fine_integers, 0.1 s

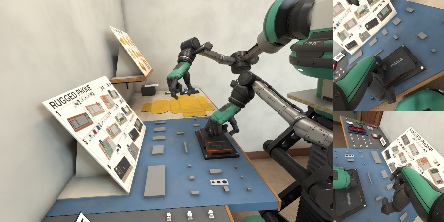R 430 -203 169, -10 12 -99, 74 67 0, 36, tips 15 12 112, 15 82 113, 6 43 74, -10 40 66, -22 39 59. L 299 -121 26, -11 -1 -99, -99 1 11, 34, tips 15 -12 112, 16 -79 109, 7 -43 75, -10 -40 66, -21 -39 60. Base. Camera 485 480 349, 2 -95 -32, -100 1 -8
42964,-20322,16878,-12148,-27390,-983,3594,1503,1178,11177,1500,8211,11252,610,4335,7412,-965,4012,6583,-2162,3882,5907,29917,-12097,2584,21529,-21671,-991,3419,1514,-1180,11182,1555,-7867,10924,651,-4330,7453,-988,-4005,6603,-2094,-3930,5951,0,0,0

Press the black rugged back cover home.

43084,-20430,16835,-12142,-27376,-993,3608,1470,1186,11173,1497,8265,11298,612,4344,7372,-966,4015,6597,-2145,3882,5910,29541,-12097,1337,21344,-21635,-1505,3815,1441,-1144,11201,1551,-8663,11653,652,-4332,7464,-994,-4003,6585,-2136,-3930,5889,-12,1,-1
